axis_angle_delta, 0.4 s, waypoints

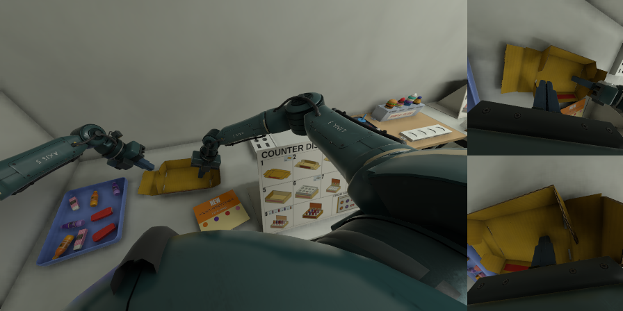R 527 -65 15, 10 34 -93, -27 -89 -36, 0. L 576 109 101, 2 -44 -90, -22 -88 43, 1. Base. Head -24 47. Camera 100 -32 572, 62 -28 -73, -41 -91 0

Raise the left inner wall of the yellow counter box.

right position: -0.2 -0.3 -1.2; rotation: -0.79 0.62 -0.01 1.1; gripper: 0.0
left position: 1.4 5.2 -1.1; rotation: -0.24 -0.81 0.53 2.0; gripper: 5.9
base: 0.0 0.0 0.0
head: 0.1 -0.1
